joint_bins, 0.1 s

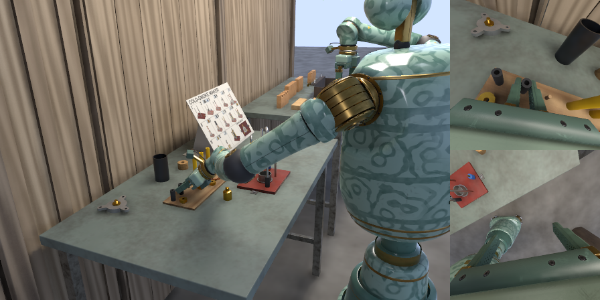R joints 111 65 -87 111 -124 129 -10, 422 -326 337, 0 1 -100, 18 -98 -1, 110. L joints 55 26 -68 63 22 -73 -72, 667 305 31, 67 42 -61, 53 -85 0, 17. Torso joints 352. Base. Camera -411 986 654, 72 -60 -36, -65 -76 -4

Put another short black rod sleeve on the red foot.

128 128 128 128 128 128 128 255 129 130 130 134 131 122 127 28 128 128 128 128
